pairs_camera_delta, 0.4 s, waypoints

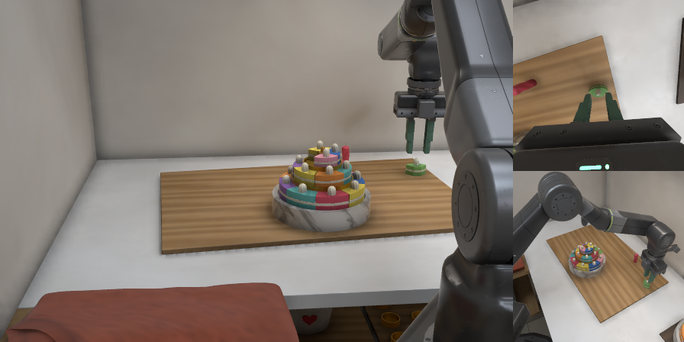R 353 -51 1283, 1 94 34, 100 1 -4, 26. Base. Camera 462, 0 -94 -34

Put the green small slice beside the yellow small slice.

position x=+0 y=+25 z=+10 rotation rx=-0.1 ry=-0.6 rz=+0.3 grip=-26 | base forward=+0 left=+0 turn_left=+0.0
